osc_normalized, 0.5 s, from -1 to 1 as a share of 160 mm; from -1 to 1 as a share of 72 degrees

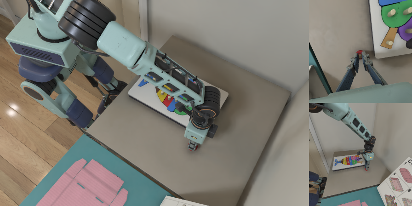R 585 -182 778, 0 0 -100, 17 99 0, 13. Base. Camera 563 -558 1634, -16 49 -86, 95 31 0

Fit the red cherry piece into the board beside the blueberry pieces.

[-0.004, -0.002, 0.002, 0.000, 0.000, 0.000, 1.00, 0.000, 0.000, 0.000]
